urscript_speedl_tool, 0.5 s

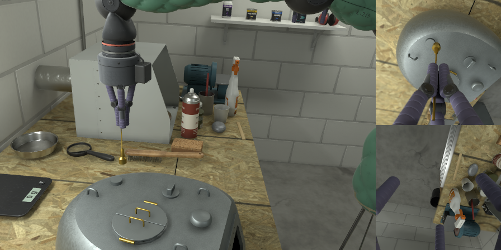R 390 119 1104, 0 100 0, -75 0 -66, 102. L -124 293 624, 2 100 0, 75 -1 66, 3. Camera 587, 2 42 90, 100 -6 0

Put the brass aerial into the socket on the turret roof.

speedl(in_tool([0.000, -0.001, 0.000, 0.00, 0.00, 0.00]), a=5) # right
rq_move(0) # right
speedl(in_tool([0.000, -0.014, 0.013, -0.01, 0.01, -0.21]), a=5) # left
rq_move(255) # left
